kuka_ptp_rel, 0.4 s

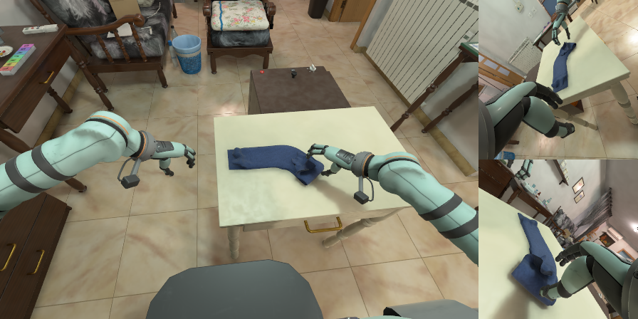R joints -2 58 -7 121 75 -42 0, 425 -278 854, 28 20 -94, 76 54 35, 53, tips 13 7 105, 17 72 105, 3 72 106. L joints 47 56 -45 121 88 -73 22, 422 112 897, 0 0 -100, -45 89 0, 40, tips 12 -13 105, 18 -66 106, 3 -66 105. Torso joints 241. Base. Head -6 49. Camera 133 -9 1354, 55 -7 -83, -10 -99 1

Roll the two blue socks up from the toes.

R: PTP_REL {A1 -2.06, A2 -0.47, A3 1.24, A4 1.04, A5 -1.21, A6 0.30, A7 0.57}
R: GRIP(53.5)
L: PTP_REL {A1 -0.15, A2 -0.01, A3 -0.04, A4 0.18, A5 -0.24, A6 0.02, A7 0.13}
L: GRIP(40.2)
SET_torso({t1 0.8})
